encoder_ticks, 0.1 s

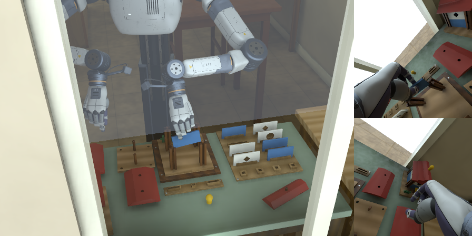R joints 68 38 -87 111 34 -77 78, 548 -108 200, 0 0 -100, 100 0 0, 11, tips 15 28 125, 15 65 125, 6 43 74, -10 40 66, -21 39 59. L joints 46 36 -66 109 17 -89 68, 546 157 160, 1 13 -99, -99 -15 -3, 0, tips 18 -41 124, 17 -58 124, 6 -44 74, -10 -40 66, -22 -39 59. Torso joints 832. Base. Camera 1729 257 1066, -81 -8 -57, -6 100 -4
2823,2486,1063,3308,2438,1175,2936,11,15,28,125,15,65,125,6,43,74,-10,40,66,-21,39,59,2570,2455,1295,3284,2240,1034,2818,0,18,-41,124,17,-58,124,6,-44,74,-10,-40,66,-22,-39,59,832,0,0,2048

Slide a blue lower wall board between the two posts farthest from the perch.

2823,2486,1063,3308,2438,1175,2935,11,15,28,125,15,65,125,6,43,73,-10,40,66,-21,39,59,2551,2475,1308,3295,2239,1072,2832,0,19,-46,122,18,-54,123,6,-44,74,-9,-40,66,-21,-39,60,832,0,0,2048
